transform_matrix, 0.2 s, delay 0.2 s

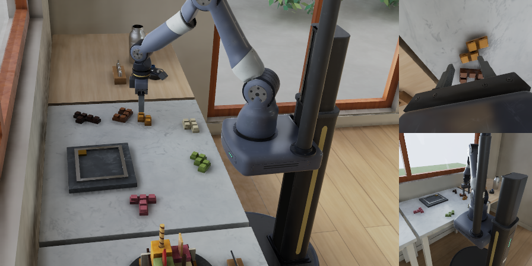R 441 -242 876, 0 -1 -100, 16 99 -1, 58. Base. Camera 698 1519 1836, -23 -82 -52, -97 23 6
matrix: -0.987 0.159 0.000 0.441 0.159 0.987 -0.008 -0.242 -0.001 -0.008 -1.000 0.876; gripper: 0.058
base: 0.000 0.000 0.000

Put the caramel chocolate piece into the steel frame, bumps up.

matrix: -0.987 0.158 -0.001 0.444 0.158 0.987 -0.007 -0.232 0.000 -0.007 -1.000 0.853
